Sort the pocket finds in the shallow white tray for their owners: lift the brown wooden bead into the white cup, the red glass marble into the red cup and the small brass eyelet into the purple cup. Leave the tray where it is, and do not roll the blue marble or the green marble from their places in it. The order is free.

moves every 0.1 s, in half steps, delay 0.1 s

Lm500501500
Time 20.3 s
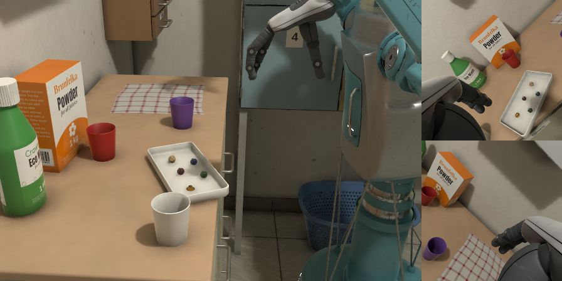C526 R523530535500600500400500507096t515488623i521606624m504606625e567505601 L535556439500600500600500494096t515512623i521394624m504394625e599557404

L492506502t500494501i500506501m500506500
L478516507t500489501i500511501m500512500
L463528510500506500500t500489501i500512501m500512500
L450538514500512500500t500487500i500512500m500512500
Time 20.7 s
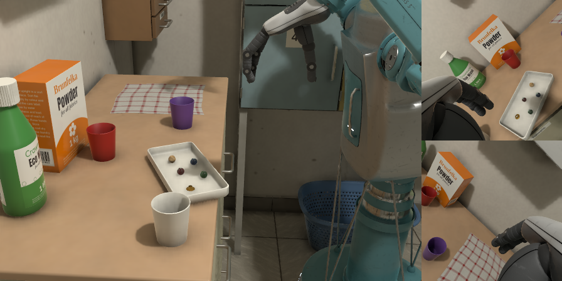C526 R523530535500600500400500507096t515488623i521606624m504606625e567505601 L532558440500600500600500493086t515504624i521403626m504402625e599557404

L441544516500518500500t500488500i500511500m500512500
L439546517500524500500t500488500i500511500m500512500
L439546517501528503500t500487500i500511500m500512500
L440544515501528503500t500489500i500511500m500512500
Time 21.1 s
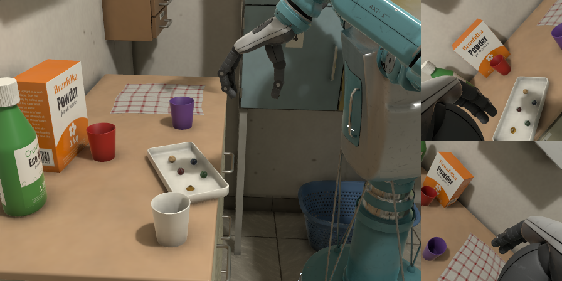C526 R523530535500600500400500507096t515488623i521606624m504606625e567505601 L519568444501600500598499479058t515490624i521417626m504417625e598552404

L440544515502528501500t500490500i500512500m500512500
L441542516502528501500t500491500i500511500m500511500
L443542517501528503500t500492500i500506500m500505500
L444542516501530503500t500497500i500504500m500503500
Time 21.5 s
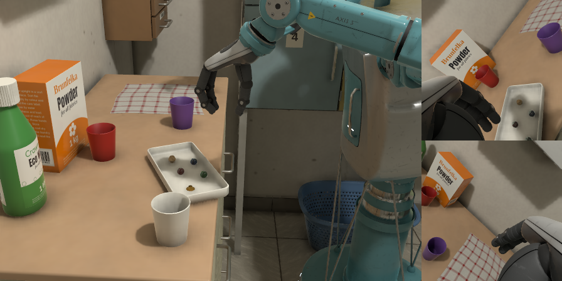C526 R523530535500600500400500507096t515488623i521606624m504606625e567505601 L507577447501600500591499459032t515478625i521431626m504431625e594542407

L442546515501530503500t500497500
L442552515501528503500t500494498i500506498m500504499
L447556515502526501500t500498500i500500499m500501500
L454558514500522500500i500499500
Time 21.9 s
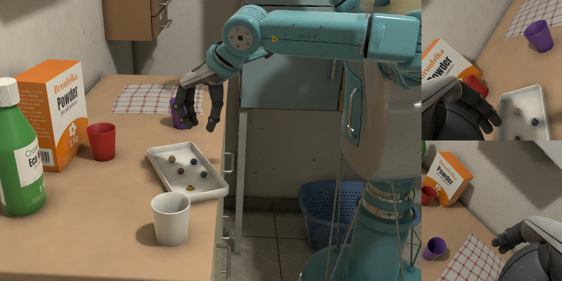C526 R523530535500600500400500507096t515488623i521606624m504606625e567505601 L495587450501600500581499441023t515473624i521435625m504434625e583537412

L462556512499516502500
L470552509501510503500
L477544506501506503500
L485536503
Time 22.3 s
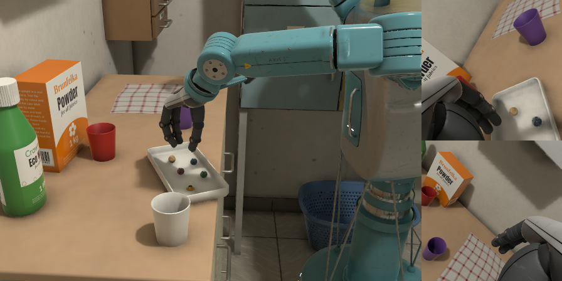C526 R523530535500600500400500507096t515488623i521606624m504606625e567505601 L488599453500600500574500433025t515474624i521433625m504433625e573539416

L490522502
L497510501
hold
hold
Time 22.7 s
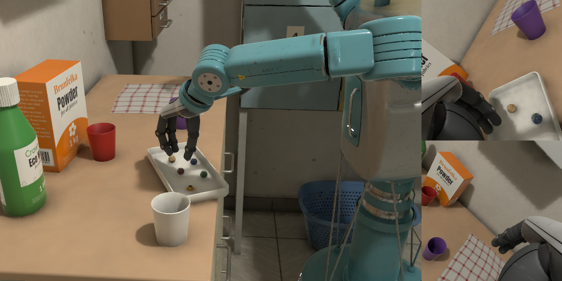C526 R523530535500600500400500507096t515488623i521606624m504606625e567505601 L486603453500600500574500432025t515474624i521433625m504433625e570541417

L500502500
L498516499
L496528498501500498500
L496536498
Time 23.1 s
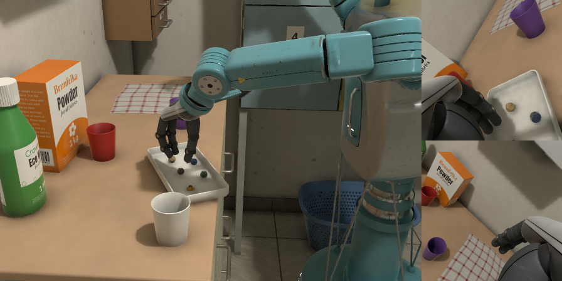C526 R523530535500600500400500507096t515488623i521606624m504606625e567505601 L486605453500600500574500432025t515474624i521433625m504433625e570541417

L498536499
L501530498
L501524498
hold
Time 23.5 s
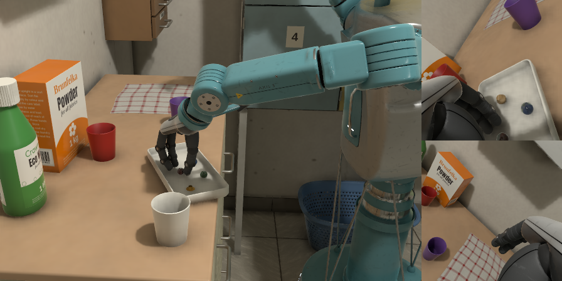C526 R523530535500600500400500507096t515488623i521606624m504606625e567505601 L486612453500600500574500432025t515474624i521433625m504433625e568544417

L500504500
hold
hold
hold
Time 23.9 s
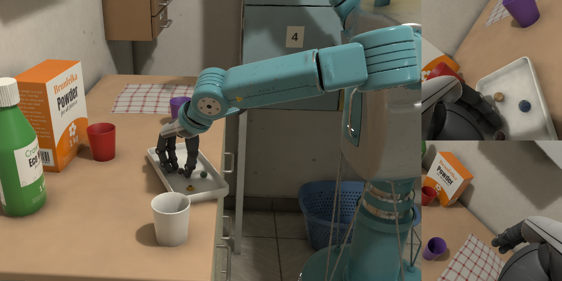C526 R523530535500600500400500507096t515488623i521606624m504606625e567505601 L486613453500600500574500432025t515474624i521433625m504433625e568545417

L500502500
hold
L500504500
Lt500495500i500505500m500505500
hold
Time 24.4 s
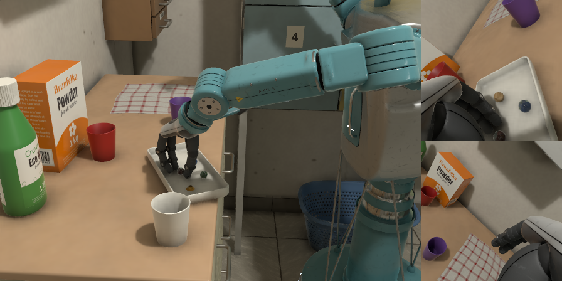C526 R523530535500600500400500507096t515488623i521606624m504606625e567505601 L486613453500600500574500432025t515474624i521433625m504433625e568545417

L500502500t500494500i500505500m500505500
Lt500494500i500505500m500505500
Lt500494500i500505500m500505500
Lt500494500i500505500m500505500
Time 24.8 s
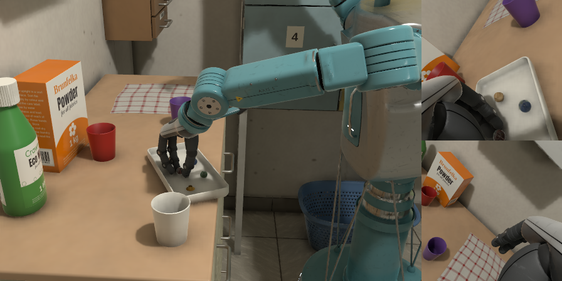C526 R523530535500600500400500507096t515488623i521606624m504606625e567505601 L486613453501600500574500432014t515469625i521439625m504440626e568545417

Lm500505500
Lt500499499i500500499m500505500
L500502500t500495498i500503499m500501499
Lt501491498i500505499m500501499
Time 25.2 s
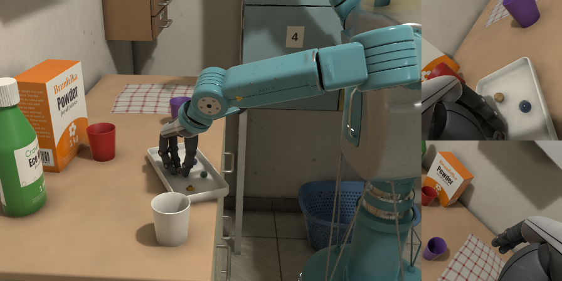C526 R523530536500600500400500507096t515488623i521606624m504606625e567505601 L486613453500600500574500432010t515468625i521441625m504444626e568545417

hold
hold
Li499505498m500502499
hold
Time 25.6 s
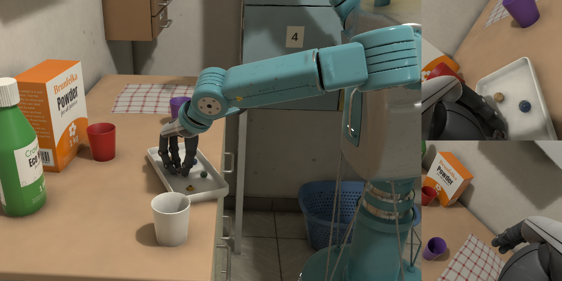C526 R523530535500600500400500507096t515488623i521606624m504606625e567505601 L486613453500600500574500432009t515466625i522441626m504443626e568545417

hold
L497480501
L495456502
L488432505501498503500
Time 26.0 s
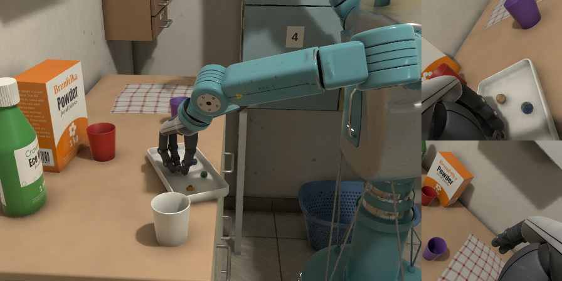C526 R523530535500600500400500507096t515488623i521606624m504606625e567505601 L485610453500600500574500432008t515466625i521441626m504444625e568544417

L482418508503496504500
L466418518503490506500
L447428526506484510500
L430454533507482513500
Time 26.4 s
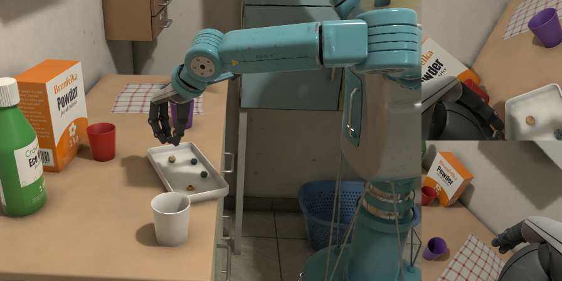C526 R523530535500600500400500507096t515488623i521606624m504606625e567505601 L480594456497600502577504436008t515466625i521441626m504444625e568539420

L418476538509480514500
L415494541510478515500
L412500542509478516500
L415502541508480515500
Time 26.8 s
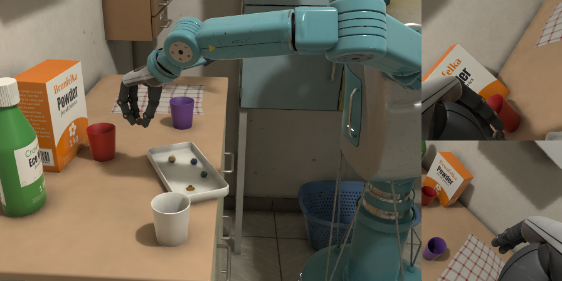C526 R523530535500600500400500507096t515488623i521606624m504606625e567505601 L463589464487599508585515449008t515466625i521441626m504444625e559536428

L418504540507484513500
L428508534506488510500
L440514527504490509500
L458520519t500493498
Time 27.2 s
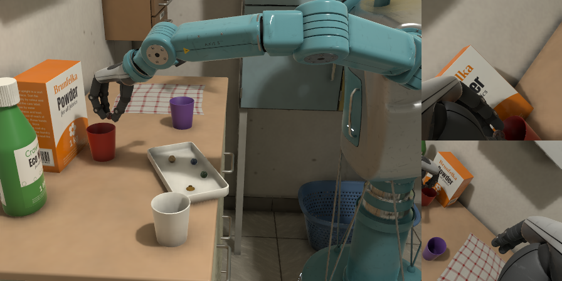C526 R523530535500600500400500507096t515488623i521606624m504606625e567505601 L446590472478597511588524459008t515466625i521441626m504444625e548540440

L473522513
L486516506
hold
hold
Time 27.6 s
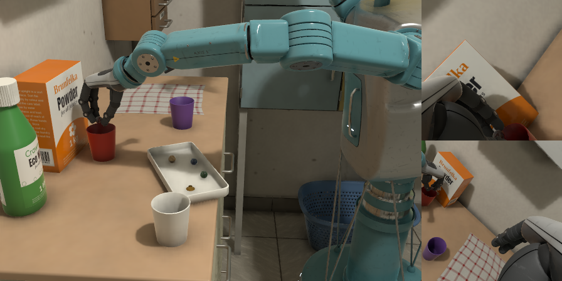C526 R523530535500600500400500507096t515488623i521606624m504606625e567505601 L441593474476597511588526461009t515466625i521441626m504444626e543544446

hold
hold
L498508499500498500500
L499514497
L498518499
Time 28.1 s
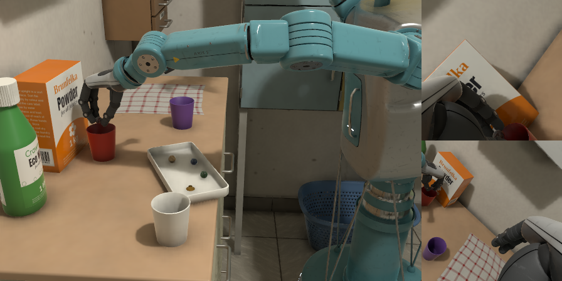C526 R523530535500600500400500507096t515488623i521606624m504606625e567505601 L441594474476597510588526461009t515466625i521441626m504444626e543545446

L498514499t500495498i500504499
L500508500t500498500i500501500m500501500
Lt500501500i500499500m500499500
Lt500501500i500499500m500498500
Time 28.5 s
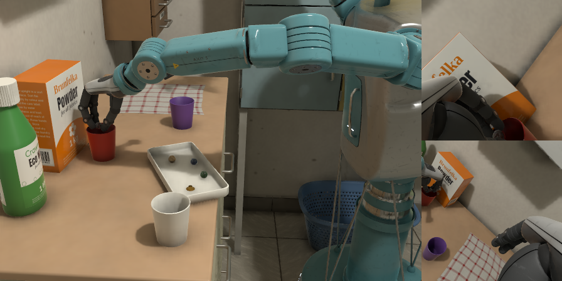C526 R523530535500600500400500507096t515488623i521606624m504606625e567505601 L441597474476597510589526461009t515467625i521441626m504443626e543546445

Lt500502500i500498500m500498500
Lt500502500i500497500m500497500
Lt500503500
Lt500501500i500499500m500497500
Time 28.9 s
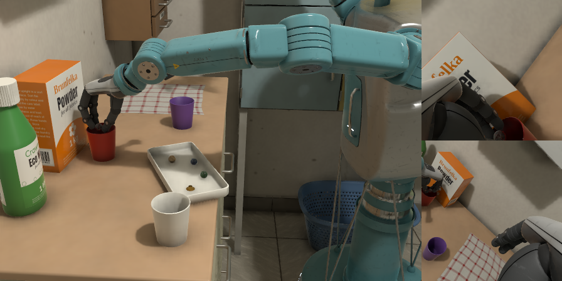C526 R523530535500600500400500507096t515488623i521606624m504606625e567505601 L441597474476597510589526461013t514469625i521439626m504441626e543546445

Lt501499500i500501500
Lt501498499
hold
Lt500499499
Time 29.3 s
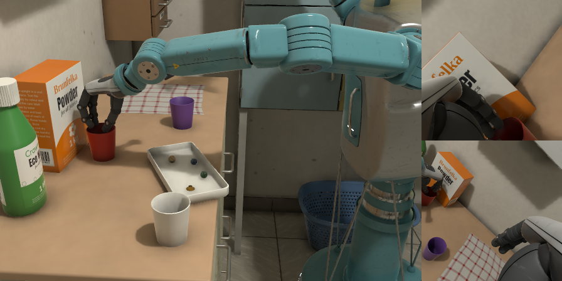C526 R523530535500600500400500507096t515488623i521606624m504606625e567505601 L441597474476597510589526462015t515469625i521438626m504438626e543546445

Lm500501500
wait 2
L503480499
L508458498
L531450494499504497500
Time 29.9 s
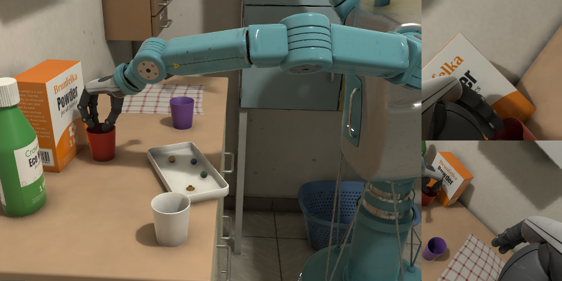C526 R523530535500600500400500507096t515488623i521606624m504606625e567505601 L441596474476597510589526461014t515468624i521439626m504439626e543545445

L556458489497508494500
L576476484495512493500
L586494483495516493500
L584502483496516491500
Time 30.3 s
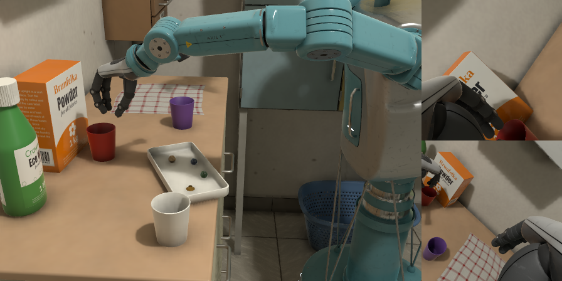C526 R523530535500600500400500507096t515488623i521606624m504606625e567505601 L451587472479597509587523457014t515468624i521439626m504439626e550537438

L576502484498514492500
L566502487497510494500
L553502490497508496500
L532502495
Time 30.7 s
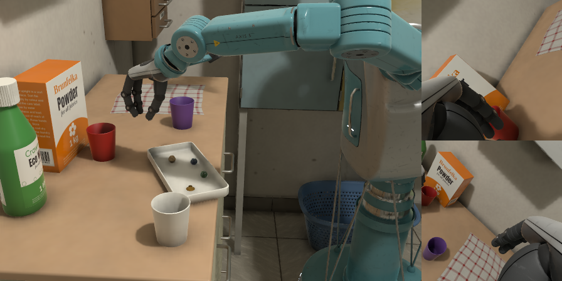C526 R523530535500600500400500507096t515488623i521606624m504606625e567505601 L468587468484598508583518448014t515468624i521439626m504439626e561534427

hold
hold
hold
hold
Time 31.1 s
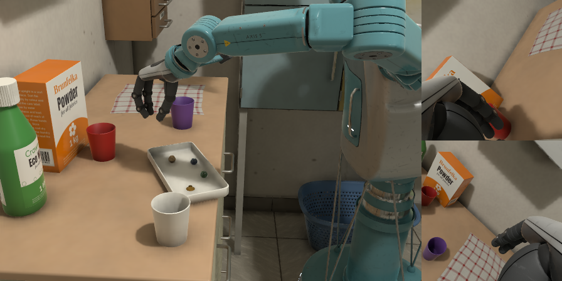C526 R523530535500600500400500507096t515488623i521606624m504606625e567505601 L472588468485599508583517446014t515468624i521439626m504439626e564534424

Lt500501500i500498500m500500499
Lt500510502i499487502m501508492
Lt500526503i497471502m501518475
Lt500536500i496462498m502515462
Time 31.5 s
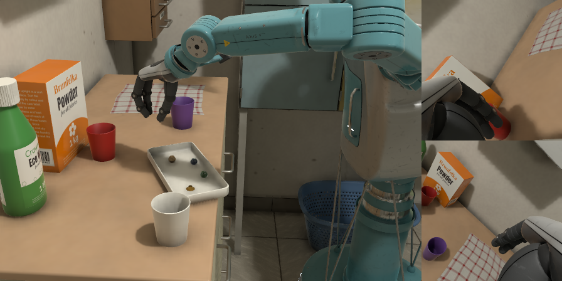C526 R523530535500600500400500507096t515488623i521606624m504606625e567505601 L472588468485599508583517446020t515473625i521431627m505444621e564534424

Lt500535497i495469496m501508464
Lm501500474
Li498493498m500500487
Lm500500493
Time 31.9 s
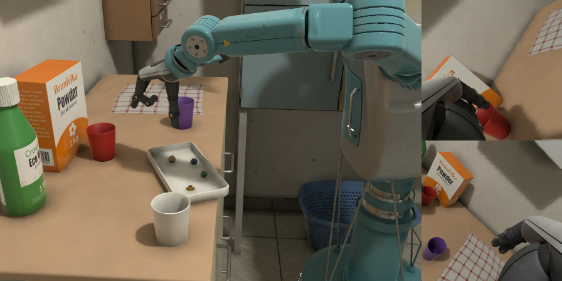C526 R523530535500600500400500506096t515488623i521606624m504606625e567505601 L472588468485599508583517446069t515510624i516396624m506456579e564534424

hold
hold
L505504498t500490501i499505501
L508510498t500484502i499511502
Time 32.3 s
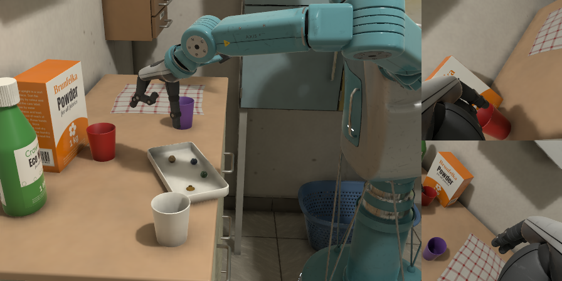C526 R523530535500600500400500506096t515488623i521606624m504606625e567505601 L472588468485599508583517446071t515512623i515395624m506456574e564534424

L511516497499502497500t500485499i500511501
L513518498497504496500t500488493i500513496
L513522498497508496500t500489486i500511491
L514526496497508496500t501490484i500512485
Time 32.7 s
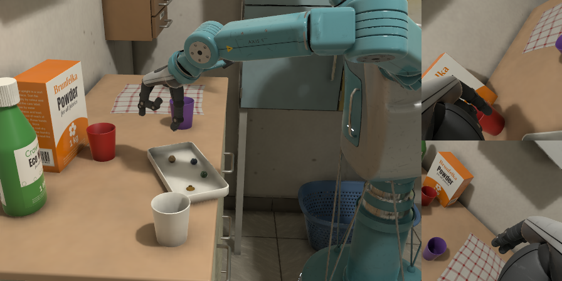C526 R523530535500600500400500507096t515488623i521606624m504606625e567505601 L474591467487599507582515444044t515493621i515411624m506456574e565535423

L512528495497510494500t501491488i501511486
L511530497497512494500t502488494i502510491
L509530500497512494500t501490498i502510497
L507530499497510494500t501489499i501509499
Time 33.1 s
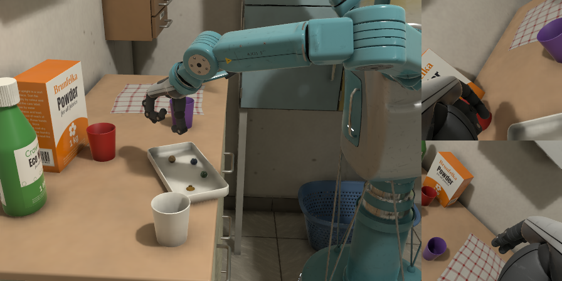C526 R523530536500600500400500507096t515488623i521606624m504606625e567505601 L477597466492599506578510438024t517480607i516425608m506456574e564538422

L507528499496510495500i500505500
L505528498497510496500i500505500
L505526498497508496500t500503499i501505498m500500499
L505524498497506496500t499505500i500502500m500500501
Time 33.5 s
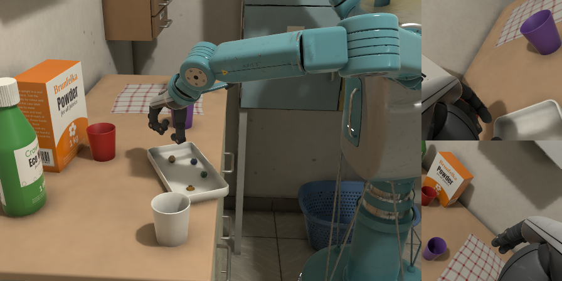C526 R523530535500600500400500507096t515488623i521606624m504606625e567505601 L479603466495600504573506432011t517471606i517433608m506456574e563541422

L504520500t500500501i500501500m500500501
L502518501499502497500t500497501m500500501
L503516499i500501500
L503514499t501493496i502509496m500500498
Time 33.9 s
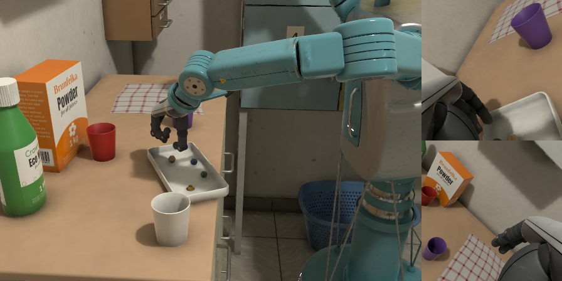C526 R523530535500600500400500507096t515488623i521606624m504606625e567505601 L479607466498600503572504430012t517472607i517434608m506457574e561543423

Lt500499500i500501500m501500500
L500502500m500500501
Lm500500501
hold
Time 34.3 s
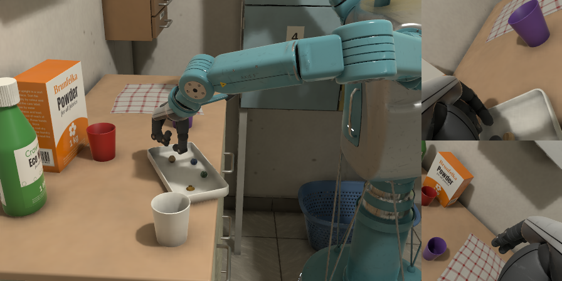C526 R523530535500600500400500507096t515488623i521606624m504606625e567505601 L480609466498600503572503430008t517470606i518436608m506457574e561544423

Lt500501500i500499500
L500506500
L500518500501502503500
L501528498
L503532499
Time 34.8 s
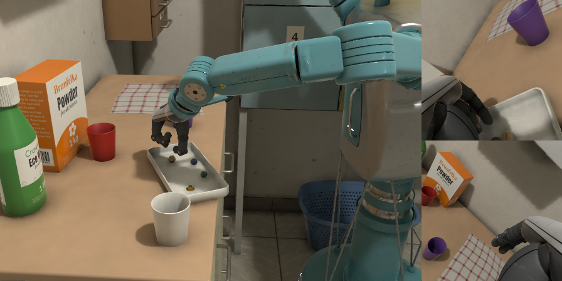C526 R523530536500600500400500507096t515488623i521606624m504606625e567505601 L480610466497600503571504430010t517471607i518435608m506457574e561544422

L502528501
L500524500
L500514500
L500506500
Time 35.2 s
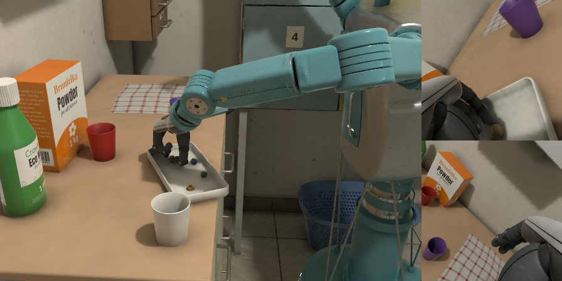C526 R523530535500600500400500507096t515488623i521606624m504606625e567505601 L480616466497600503571505430010t517471607i518435608m506457574e560547422

hold
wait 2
L500502500
hold
hold
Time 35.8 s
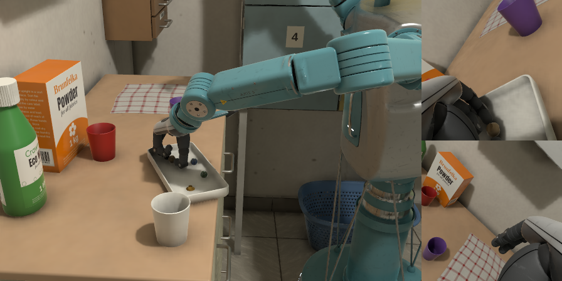C526 R523530535500600500400500507096t515488623i521606624m504606625e567505601 L480617466497600503571505430010t517471607i518435608m506457574e560547422

Lt500497500i500503500
Lt501495500i501505500
hold
Li500505500
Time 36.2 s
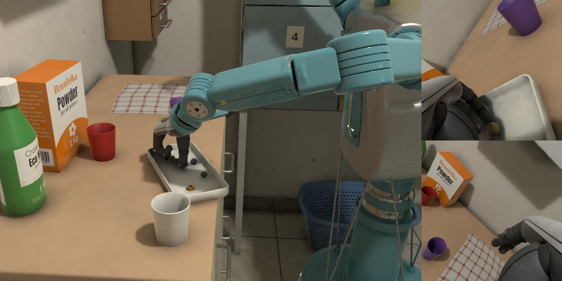C526 R523530535500600500400500507096t515488623i521606624m504606625e567505601 L480617466497600503571505430007t517469607i518437608m506457574e560547422

Lt500502499i500501499
Lt500501499i500502499m500500498
L500502500m500500497
Lt500498499i500502499m500500497
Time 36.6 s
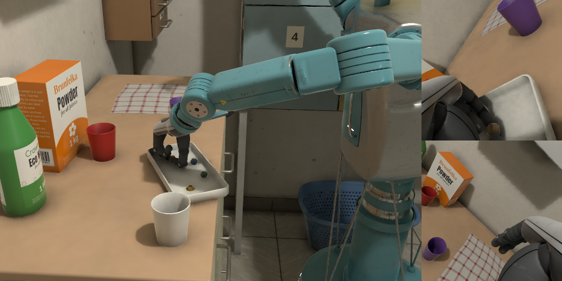C526 R523530535500600500400500507096t515488623i521606624m504606625e567505601 L480617466497600503571505430006t518469606i518439608m506457574e560547422

Lm500500497
Lm500500497
Lt500498500
L500502500
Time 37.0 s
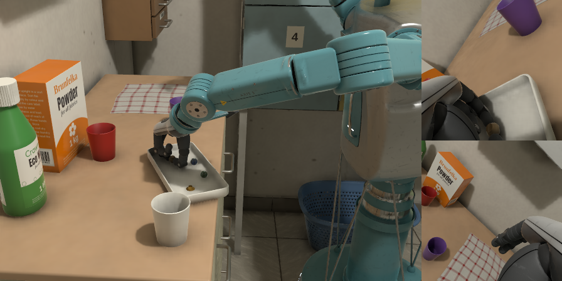C526 R523530535500600500400500507096t515488623i521606624m504606625e567505601 L480618466497600503571505430004t518468606i518440607m506457569e560548422

hold
hold
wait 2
L499478497
L499452493
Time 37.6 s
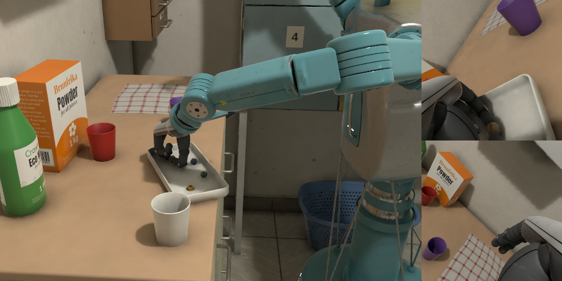C526 R523530535500600500400500507096t515488623i521606624m504606625e567505601 L480617466497600503571504430004t518468606i518440608m506457569e560548422

L500426487500498500500
L502414479500496500500
L505416457500490500500
L506430433500484500500
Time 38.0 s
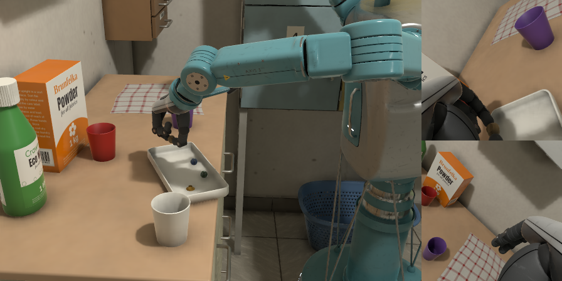C526 R523530536500600500400500507096t515488623i521606624m504606625e567505601 L480602462496600503572505431004t518468606i518440608m506457569e564543421

L506456412500480500500
L507478402500478500500
L507494397501476498500
L508500396501474498500
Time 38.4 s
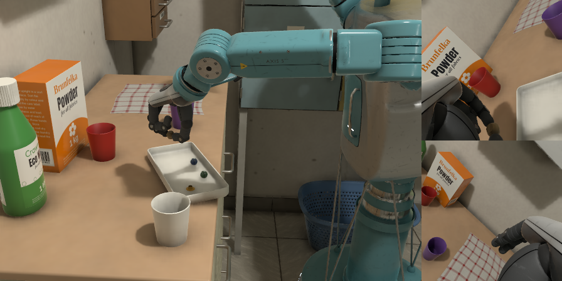C526 R523530535500600500400500507096t515488623i521606624m504606625e567505601 L481593443496600503582505443004t518468606i518440608m506457569e571542416

L506502395498474499500
L506502395498476499500
L507502397498478499500
L507502402500480500500
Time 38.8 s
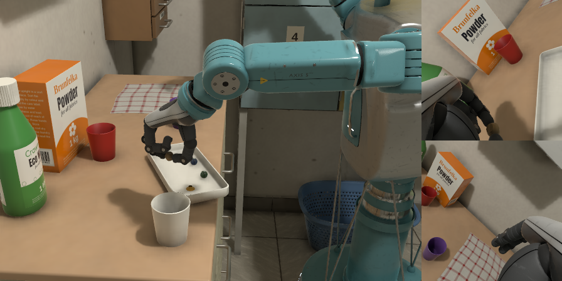C526 R523530535500600500400500506096t515488623i521606624m504606625e567505601 L483594421496600502591504459004t518468606i518440608m506457569e576545413

L508504413500486500500
L505506428498490499500
L503512447
L501516464
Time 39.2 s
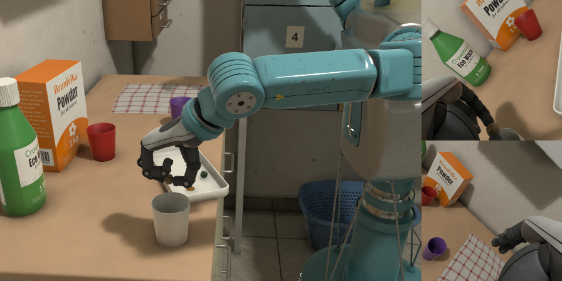C526 R523530535500600500400500507096t515488623i521606624m504606625e567505601 L484595403496600502595504468004t518468606i518440608m506457569e576547412

L500512482499500502500
hold
L501500498
hold
